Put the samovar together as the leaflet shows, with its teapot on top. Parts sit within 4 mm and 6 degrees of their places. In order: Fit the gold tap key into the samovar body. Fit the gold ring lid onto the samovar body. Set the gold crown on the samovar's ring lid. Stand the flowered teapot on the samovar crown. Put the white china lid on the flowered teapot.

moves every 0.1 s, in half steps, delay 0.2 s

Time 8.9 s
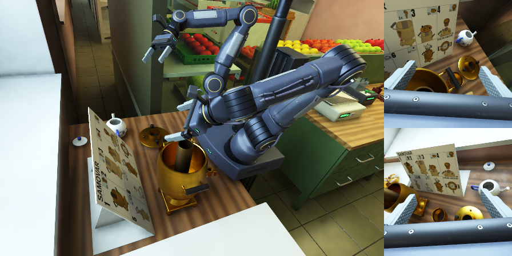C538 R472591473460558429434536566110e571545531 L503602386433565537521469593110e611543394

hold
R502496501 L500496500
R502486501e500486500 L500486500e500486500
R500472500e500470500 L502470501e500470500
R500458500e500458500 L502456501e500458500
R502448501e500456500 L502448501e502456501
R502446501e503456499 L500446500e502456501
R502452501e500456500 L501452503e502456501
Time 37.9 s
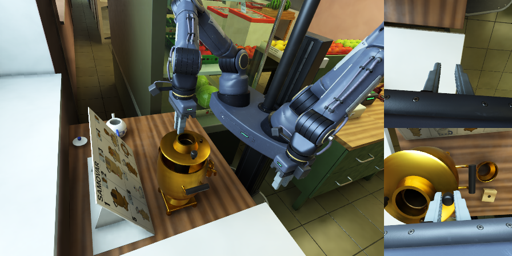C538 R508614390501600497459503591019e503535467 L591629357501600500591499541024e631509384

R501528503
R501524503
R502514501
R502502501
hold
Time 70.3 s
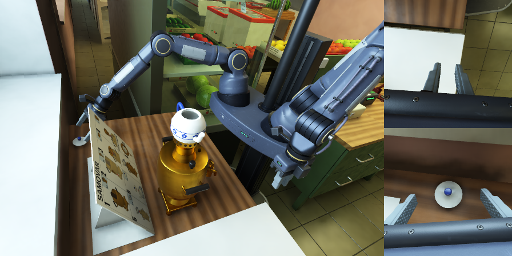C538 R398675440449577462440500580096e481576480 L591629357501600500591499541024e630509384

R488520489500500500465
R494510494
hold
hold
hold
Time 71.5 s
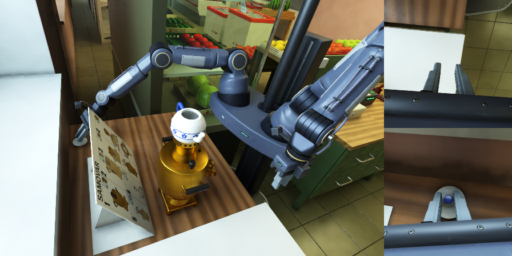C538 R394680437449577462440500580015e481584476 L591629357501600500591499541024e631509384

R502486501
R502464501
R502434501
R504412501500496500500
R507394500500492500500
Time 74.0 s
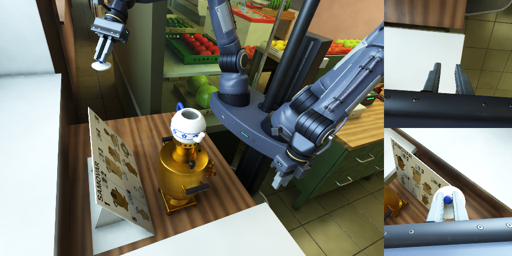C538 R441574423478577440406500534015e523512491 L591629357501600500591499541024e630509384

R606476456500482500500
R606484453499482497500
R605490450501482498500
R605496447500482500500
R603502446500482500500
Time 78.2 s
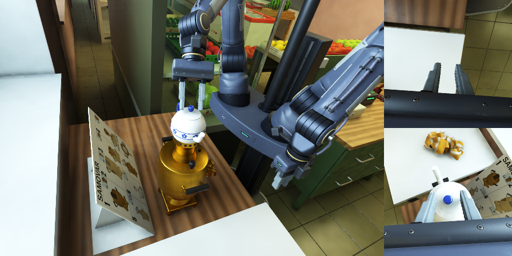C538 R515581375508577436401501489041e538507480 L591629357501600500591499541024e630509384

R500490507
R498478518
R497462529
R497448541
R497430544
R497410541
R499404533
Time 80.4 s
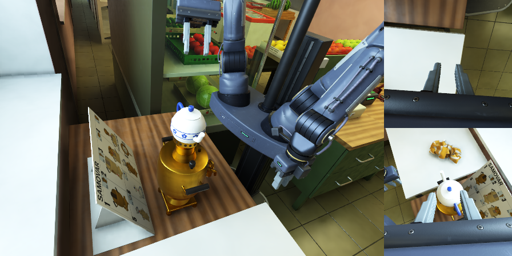C538 R513547390508577436401501489041e543504498 L591629357501600500591499541024e630509384

done
